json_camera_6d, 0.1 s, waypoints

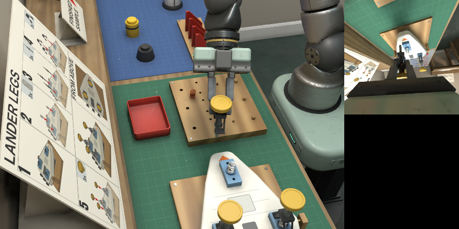R 97 -11 853, -2 100 2, 100 2 -1, 21. Camera 796, 1 -69 -72
{"arm": {"position": [0.097, -0.011, 0.853], "rotation": [0.007, -0.023, 1.000, 1.000, 0.023, -0.006], "gripper": 0.021}}

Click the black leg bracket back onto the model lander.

{"arm": {"position": [0.114, 0.011, 0.801], "rotation": [-0.089, -0.022, 0.996, 0.993, -0.075, 0.088], "gripper": 0.000}}
